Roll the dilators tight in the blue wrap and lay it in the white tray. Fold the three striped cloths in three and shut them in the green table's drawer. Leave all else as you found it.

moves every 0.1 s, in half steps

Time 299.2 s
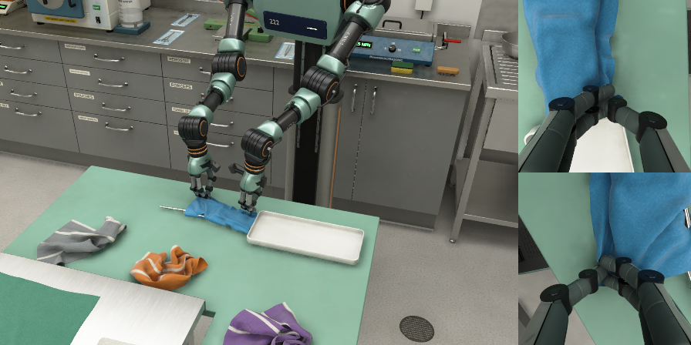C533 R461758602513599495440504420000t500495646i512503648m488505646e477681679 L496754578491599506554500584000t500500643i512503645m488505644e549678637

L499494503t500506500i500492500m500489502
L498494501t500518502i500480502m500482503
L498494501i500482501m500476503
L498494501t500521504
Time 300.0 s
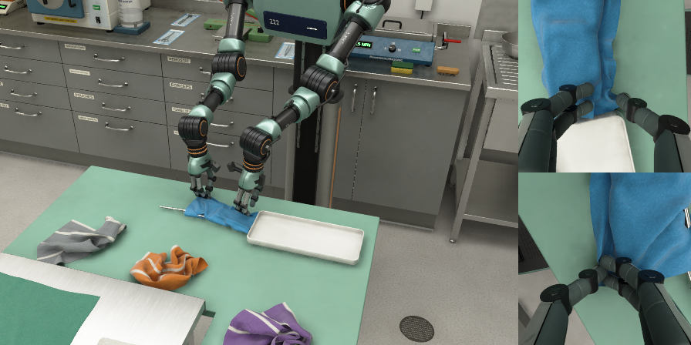C533 R461758602513599495440504420000t500495646i512503648m488505646e477681679 L495752578491599506554500584026t500522645i512479646m488479647e548677637

L498494501m500499500
hold
hold
hold
L504498507
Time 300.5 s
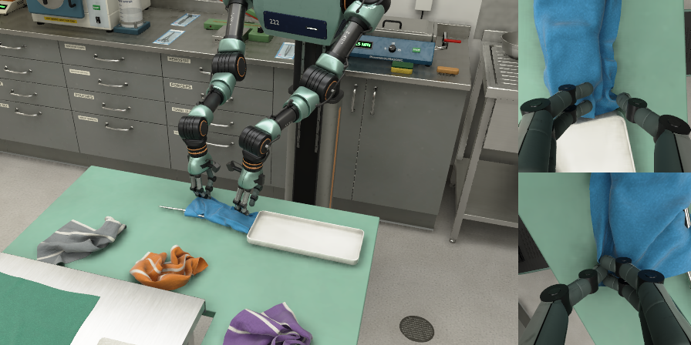C533 R461758602513599495440504420000t500495646i512503648m488505646e477681679 L495751578491599506554500584027t500522646i512479647m488478647e548677637

L508500509
L511502515
L514504517
L512508516500498500500
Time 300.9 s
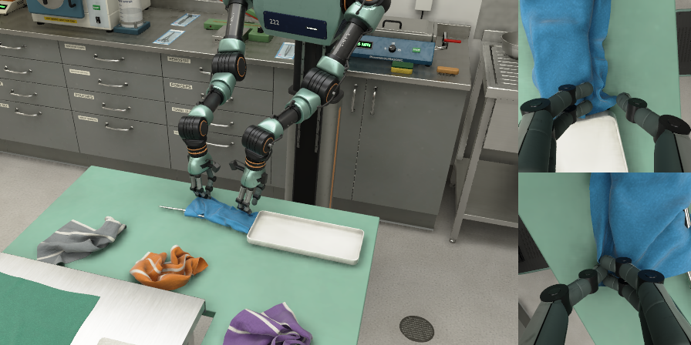C533 R461758602513599495440504420000t500495646i512503648m488505646e477681679 L497752581491599506554500584027t500522646i512479647m488478647e549681640

L509512511
L503516505
L502520503
L501516502
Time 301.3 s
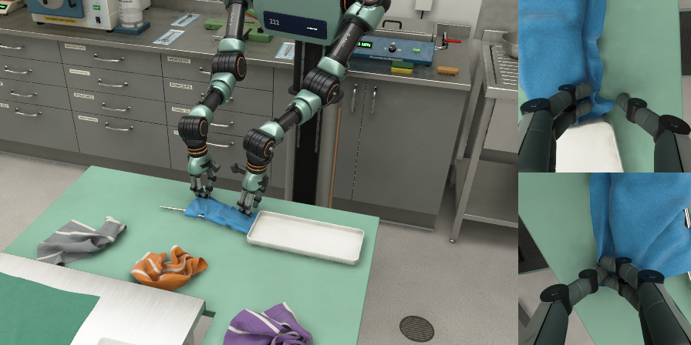C533 R461758602513599495440504420000t500495646i512503648m488505646e477681679 L497756582491599506554500584027t500522646i512479647m488478647e550682641

L501510502
L501504502
hold
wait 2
L501500502
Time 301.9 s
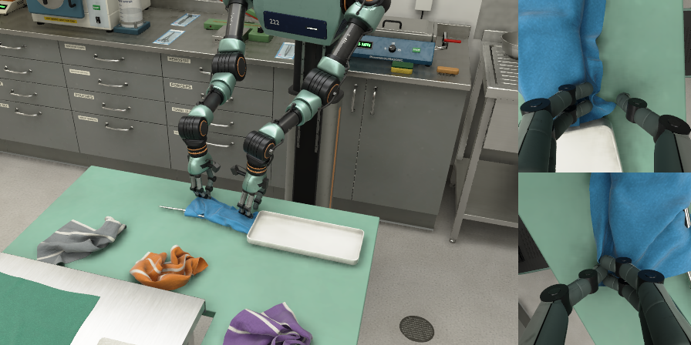C533 R461758602513599495440504420000t500495646i512503648m488505646e477681679 L498757582491599506553500585027t500522646i512479647m488478647e550681641

L501502502
L501504502
L501504502
L501504502
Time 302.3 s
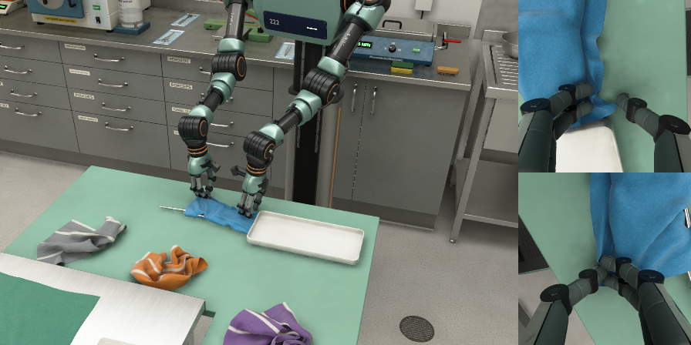C533 R461758602513599494440503420000t500495646i512503648m488505646e477681679 L497758582491599505553500584027t500522646i512479647m488479646e550681640

L502504503
L502504503
Lm500498501
hold
Lm500498502
hold
L502506503m500497502
hold
Lm500496502
hold
Lm500495502
L503504505500500496500
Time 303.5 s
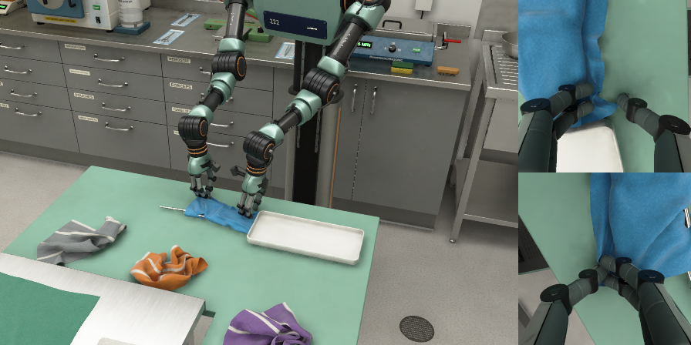C533 R461758602513599494440503420000t500495646i512503648m488505646e477681679 L497758582491599505553501585026t500523645i512479647m488480646e550681640

L503504505498500492500
L502506503496500493500m500495502
L502504503496500493500m500495502
L502504503
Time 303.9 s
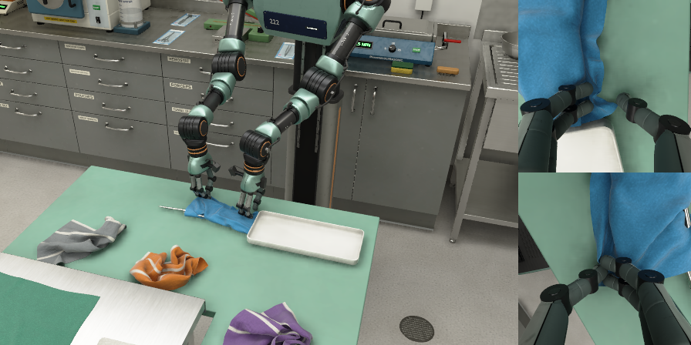C533 R461758602513599494440503420000t500495646i512503648m488505646e477681679 L497758582495600502553501585027t500523645i512479647m488480646e548681641

hold
Lm500495502
Lm500494502
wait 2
Lt500495500i500505500m500503501
Lm500505500
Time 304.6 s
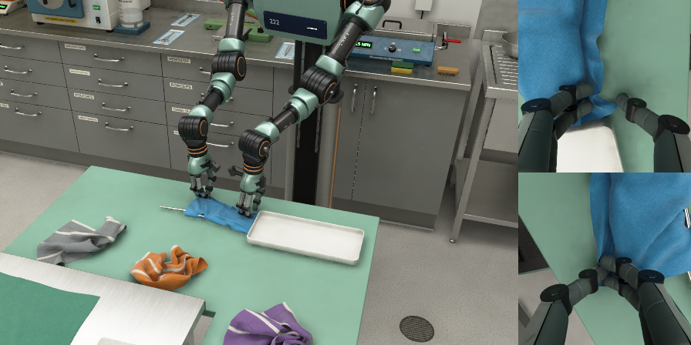C533 R461758602513599494440503420000t500495646i512503648m488505646e477681679 L497758582497600501553501585026t500522645i512479647m488479647e548680641

Lt500495500i500505500m500505500
Lt500495500i500505500m500506500
Lt500495500i500505500m500505500
Lt500495500i500505500m500505500
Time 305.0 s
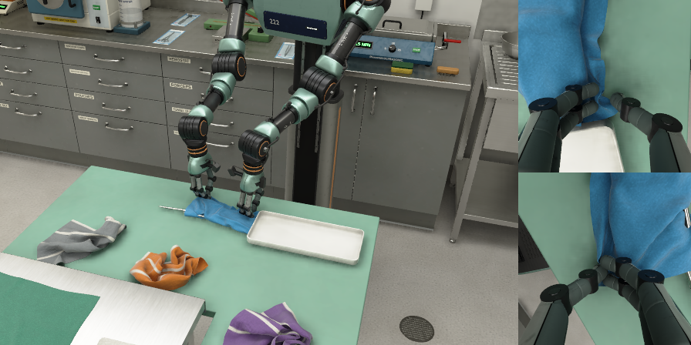C533 R461758602513599494440503420000t500495646i512503648m488505646e477681679 L497758582497600501553501585013t500515645i512486647m488485647e548680641

Lt500495500i500505500m500505500
L502506503t500495500i500505500m500505500
Lt500495500i500505500m500505500
Lt500495500i500506500m500504500
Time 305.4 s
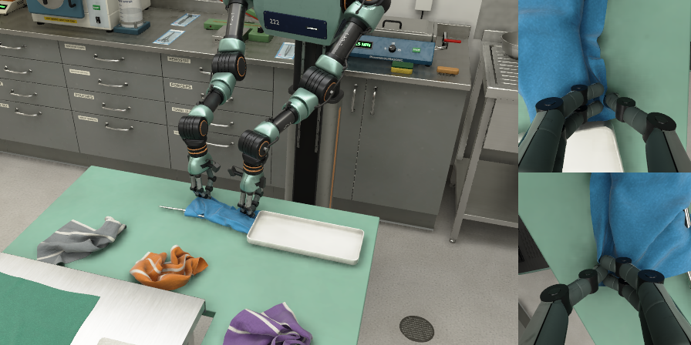C533 R461758602513599494440503420000t500495646i512503648m488505646e477681679 L497758582497600502553500585000t500509645i512492647m488492646e548680641

Lt500495500i500506500m500504500
Lt500495500i500506499m500504500
L504504502t500495500i500506499m500504500
Lt500495500i500505500m500505500
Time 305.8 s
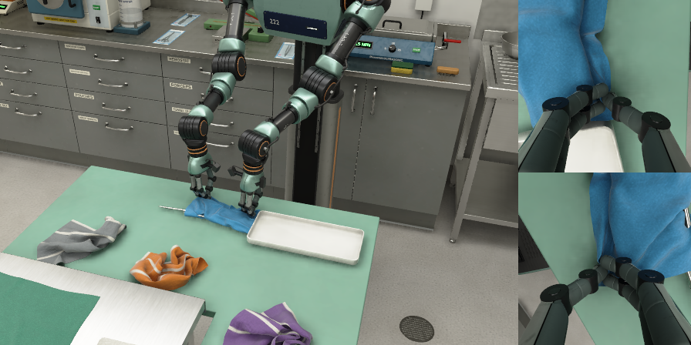C533 R461758602513599494440503420000t500495646i512503648m488505646e477681679 L497758582497600502553500585000t500506646i512496647m488494647e548680641

hold
Lt500497499i500503499m500502499
Lt500486493i500511494m500511495
Lt500476487i500518490m500518491
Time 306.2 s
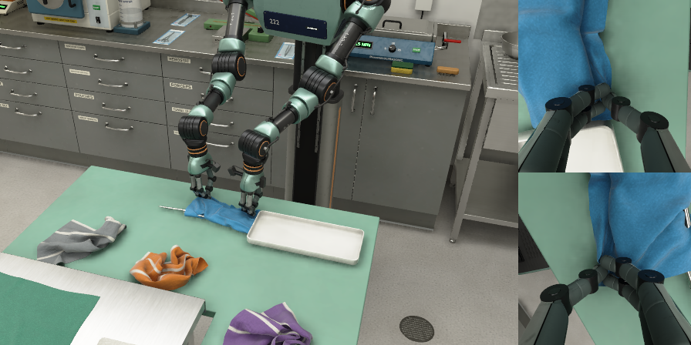C533 R461758602513599494440503420000t500495646i512503648m488505646e477681679 L497758582497600502553500585000t500505646i512498647m488495647e548680641

Lt500472482i500522487m500523488
L502504503m500522488
hold
Li500518489
hold
L502506503
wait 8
L503504505
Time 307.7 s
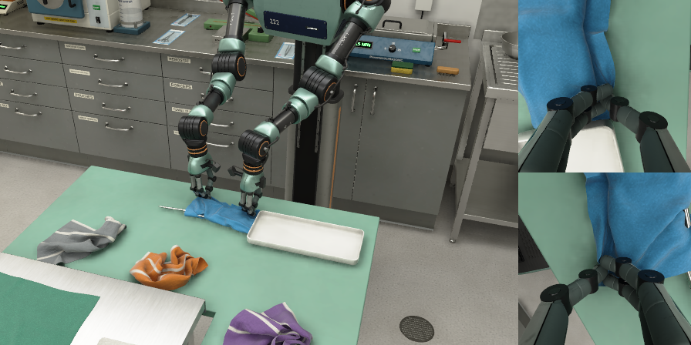C533 R461758602513599494440503420000t500495646i512503648m488505646e477681679 L497758582497600502553500585000t500503646i512501646m488495647e548680641

hold
hold
R500502504500498500500 L504502502
R500498504 L504500502
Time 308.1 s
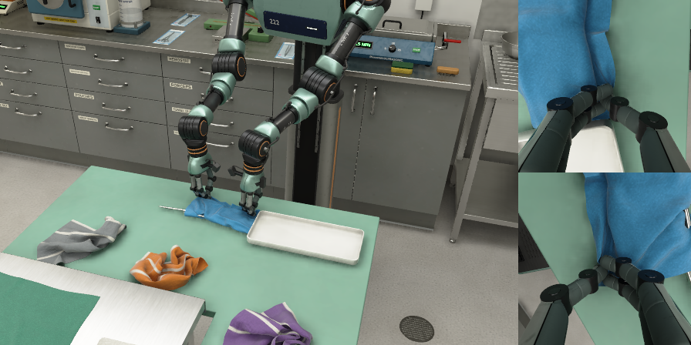C533 R461758602513599494441503420000t500495646i512503648m488505646e477681679 L497758582497600502553500585000t500503646i512501646m488495647e548680641

R499492503498494501500 L504492502501498502500
R501484502497492502500 L504486502502496503500
R500478500497490502500t500526484i500479488m500482491 L503478501503494505500
R499474498497488502500t500521489i500483491m500487494 L503472498503494505500
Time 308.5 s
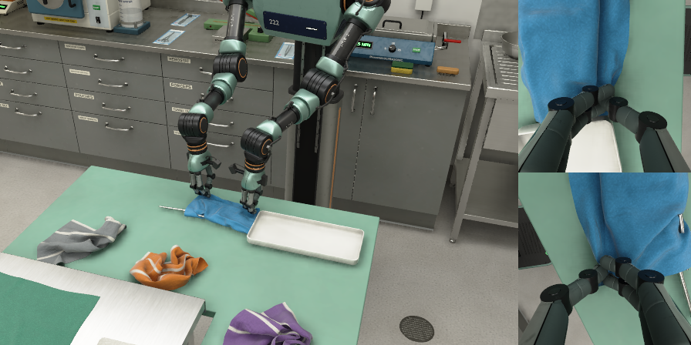C533 R460755602512599493446501416000t500495646i512503648m488505646e478683681 L497755582494600503550500586000t500502645i512503645m488496647e549682642

R495470496498490501500t500515492i500488494m500491496 L502470496504494502500
R495470496498494501500 L500470496
R492468493 L499468494t500476484
R493468492 L499468494
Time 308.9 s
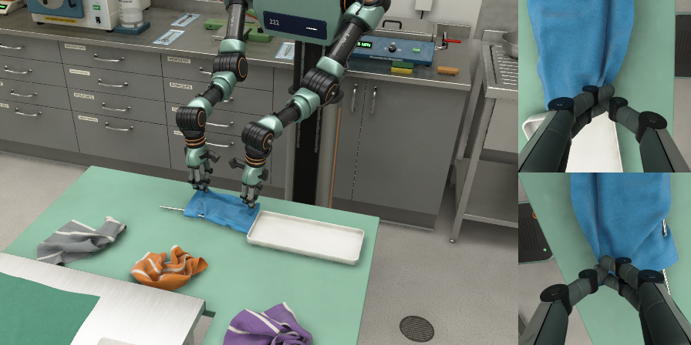C533 R459748600512599493449500414000t500495646i512503648m488505646e478682680 L497749580493600505549499587000t500502645i512503645m488496647e549681641

R493468492 L499468494
R494474494 L500472496
R495480496 L501480497
R497488499 L500488500
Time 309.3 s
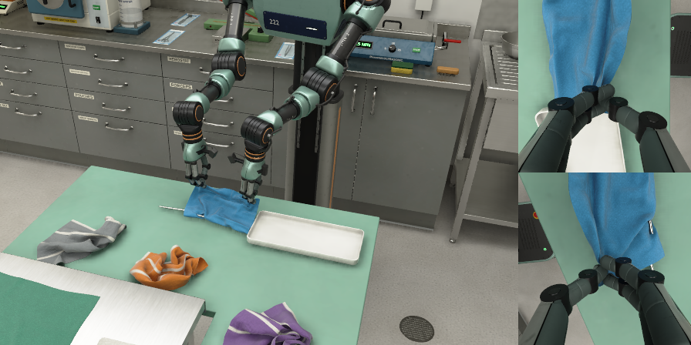C533 R458744598512599493449500414000t500495646i512503648m488505646e477680678 L497744579493600505549499587000t500502645i512503645m488496647e549680641

L500494500
R501496502
hold
hold
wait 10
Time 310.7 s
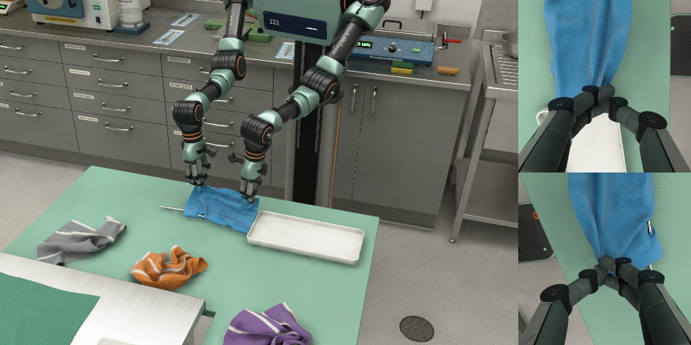C533 R458743598512599493449500414000t500495646i512503648m488505646e477680678 L497744579493600505549499587000t500502645i512503645m488496647e548680640

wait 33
R498494501498500501500 L501494502498498501500
R496490498497498502500 L501488497497498502500
R493482492496496505500 L501482493494498506500
R491476484492496507500 L498476488492498507500
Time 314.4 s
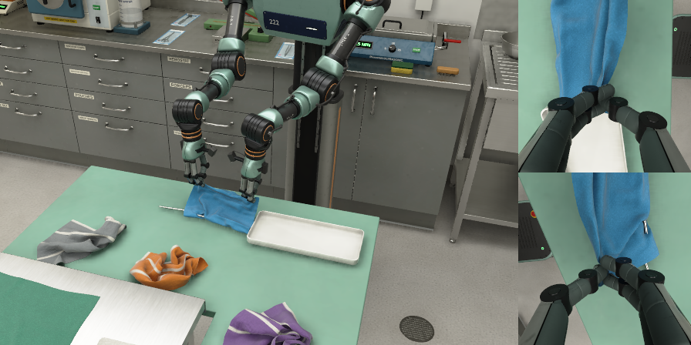C533 R457742598511599492450498413000t500495646i512503648m488505646e477680678 L497742578492600503548501588000t500502645i512503645m488496647e549681641

R487468477488494507500 L496470481488496507500
R484464472486494508500 L495464475486494508500
R482466469487494510500 L493466472485494511500
R483470466485494511500 L490468471485494511500
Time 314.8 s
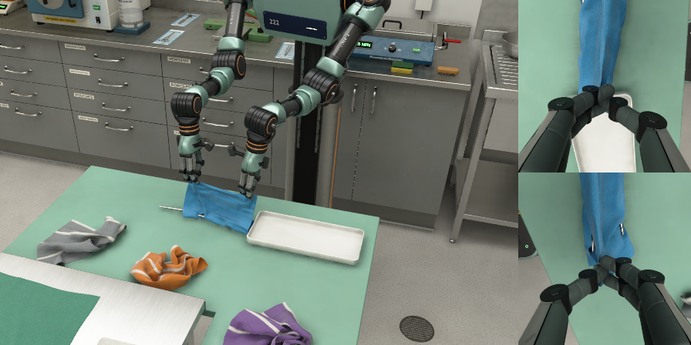C533 R454736592506599484454489412000t500494646i512503648m488505646e476679677 L495736573486599494544511589000t500502645i512503645m488496646e549682642

R484472463483494510500 L489472469483496510500
R484474463482494508500 L487474466482496508500
R484476463482496508500 L486478464482496508500
R484480463482496508500 L485480462482496508500
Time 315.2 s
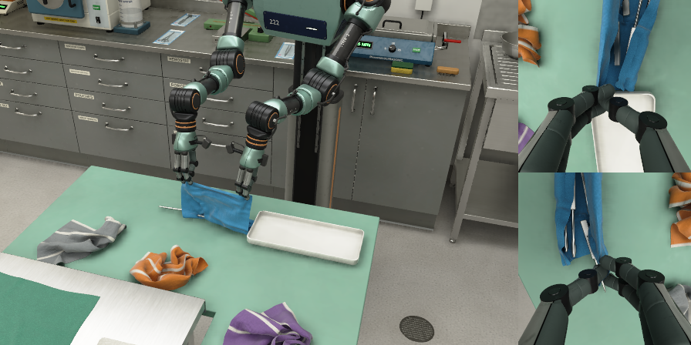C533 R449730582500596471459473413000t500494646i512503648m488505646e476677675 L492730564479596480540527588000t500502645i512503645m488496646e549681642

R486484467484496509500 L487484466483498507500
R487488473488496507500 L490488471487498505500
R492492482490498503500 L494492481490498503500
R497494490 L497494490495500503500
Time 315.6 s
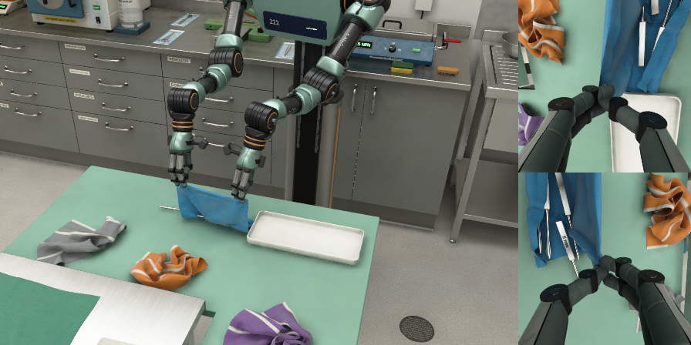C533 R446728575497592462463464415000t500494646i512503648m488505646e474675674 L490728557476593471537537585000t500502645i512503645m488496646e549680640

R499496498498500501500 L499496498497500502500i500516491
hold
hold
hold
